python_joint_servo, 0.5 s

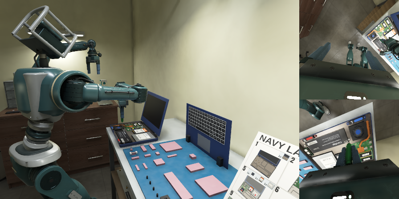R joints 81 22 -86 91 -98 91 -75, 469 -53 115, 0 0 -100, 59 81 0, 17. L joints 141 37 -124 81 -52 98 -146, 471 250 406, 0 0 -100, 0 -100 0, 110. Torso joints 408. Base. Camera -335 -930 490, 77 60 -21, 62 -79 -1
right.servo_j([1.418, 0.382, -1.499, 1.591, -1.714, 1.586, -1.315])
right.gripper.move(0.017)
left.servo_j([2.468, 0.647, -2.158, 1.407, -0.909, 1.719, -2.542])
left.gripper.move(0.110)
torso.move(0.408)
base.move(0.000, 0.000, 0.000)

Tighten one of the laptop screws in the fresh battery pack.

right.servo_j([1.364, 0.378, -1.448, 1.588, -1.764, 1.619, -0.096])
right.gripper.move(0.000)
left.servo_j([2.465, 0.644, -2.158, 1.401, -0.909, 1.720, -2.545])
